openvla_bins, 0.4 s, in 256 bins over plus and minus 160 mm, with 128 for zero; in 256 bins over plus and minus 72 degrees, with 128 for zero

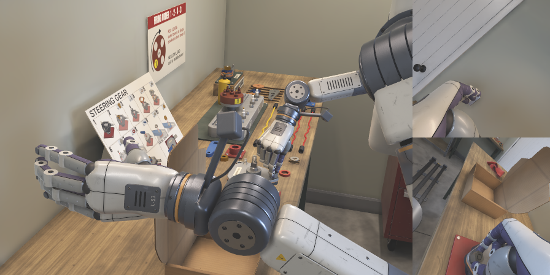R 189 95 1358, -9 91 41, -56 30 -77, 5, tips 14 33 124, 15 61 125, 7 44 70, -10 40 61, -21 40 55. L -151 16 632, -58 -36 73, 81 -13 57, 96, tips 15 12 123, 21 -106 124, 4 -106 125, -13 -107 122, -28 -104 102. Base. Camera 725, 2 -92 -39

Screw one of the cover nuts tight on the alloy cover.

128 129 127 121 189 156 0 128 128 128 128 128 128 128 128 125 128 129 125 127 128 126 128 128 128 128 128 128 255 128 128 128 128 128 128 128 128 128 128 128 128 128 128 128 128 128 128
